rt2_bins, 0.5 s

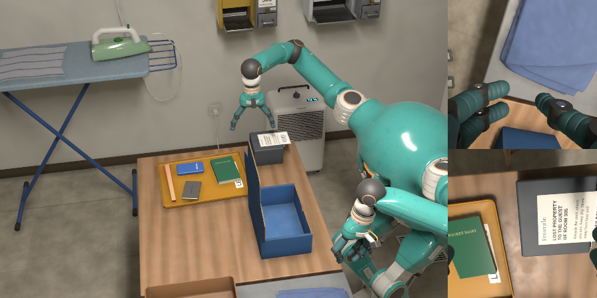R 403 -399 954, 0 1 -100, -94 33 1, 126, tips 0 -75 146, 12 74 147, -12 74 147. L 482 301 972, 17 -6 -98, 99 0 17, 24, tips 0 21 145, 12 -20 146, -12 -20 146. Base. Camera 1206 1155 2197, -32 -72 -61, -90 43 -4

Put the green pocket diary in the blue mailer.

0 128 128 128 128 128 128 0 128 128 128 128 128 128 128 128 128 128 128 128 128 128 128 207 128 128 128 128 128 128 128 128 128 165 81 148
